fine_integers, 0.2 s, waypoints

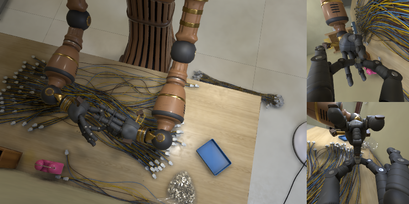R 643 16 139, 23 96 -17, 91 -15 38, 4, tips 0 -13 145, 23 78 145, 0 9 146, -23 78 145. L 641 22 148, -4 -98 -22, 34 19 -92, 17, tips 0 21 129, 23 -86 142, 0 -14 131, -23 -78 145. Camera 790 250 1056, -30 -7 -95, -26 97 1
64294,1610,13872,-13289,-15529,-15299,436,0,-1272,14464,2303,7773,14520,0,934,14640,-2303,7773,14520,64076,2214,14791,4348,22734,-18304,1692,0,2076,12920,2303,-8605,14193,0,-1386,13090,-2303,-7809,14487

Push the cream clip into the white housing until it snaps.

64293,1585,13891,-13283,-15533,-15305,0,0,-238,14045,2303,7674,14518,0,-504,14015,-2303,7674,14518,64054,2131,14754,4341,22742,-18310,196,0,696,12047,2303,-8915,13957,0,736,11743,-2303,-7781,14498
